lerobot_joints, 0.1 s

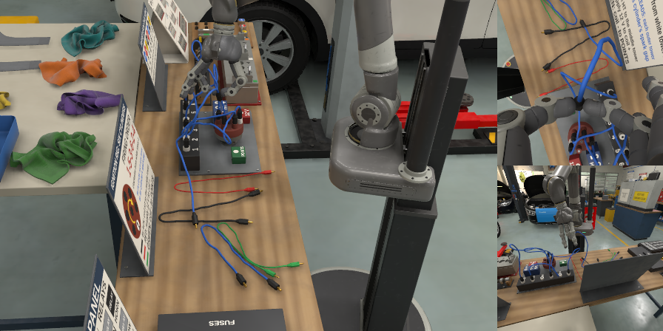R joints 18 6 9 110 -5 79 -35, 508 8 293, 2 30 -95, 100 -7 -1, 9, tips 0 -18 158, 30 95 176, 0 14 160, -30 94 176. Torso joints 812. Base. Camera 198 1501 1171, 11 -79 -60, -99 -17 3
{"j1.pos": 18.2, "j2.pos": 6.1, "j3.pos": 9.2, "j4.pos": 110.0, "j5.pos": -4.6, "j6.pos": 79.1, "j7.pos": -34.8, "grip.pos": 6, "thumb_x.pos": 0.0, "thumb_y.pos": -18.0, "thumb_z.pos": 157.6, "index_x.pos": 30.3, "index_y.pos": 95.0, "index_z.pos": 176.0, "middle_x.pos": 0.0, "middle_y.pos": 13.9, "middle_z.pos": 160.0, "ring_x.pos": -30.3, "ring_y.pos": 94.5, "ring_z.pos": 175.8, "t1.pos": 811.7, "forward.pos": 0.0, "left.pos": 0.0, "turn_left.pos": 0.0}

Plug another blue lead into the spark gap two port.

{"j1.pos": 20.8, "j2.pos": 13.8, "j3.pos": 8.8, "j4.pos": 103.0, "j5.pos": -3.6, "j6.pos": 84.2, "j7.pos": -48.1, "grip.pos": 0, "thumb_x.pos": 0.0, "thumb_y.pos": -3.4, "thumb_z.pos": 149.1, "index_x.pos": 30.3, "index_y.pos": 94.8, "index_z.pos": 176.0, "middle_x.pos": 0.0, "middle_y.pos": -10.0, "middle_z.pos": 144.5, "ring_x.pos": -30.3, "ring_y.pos": 94.5, "ring_z.pos": 175.8, "t1.pos": 811.6, "forward.pos": 0.1, "left.pos": 0.0, "turn_left.pos": 0.0}
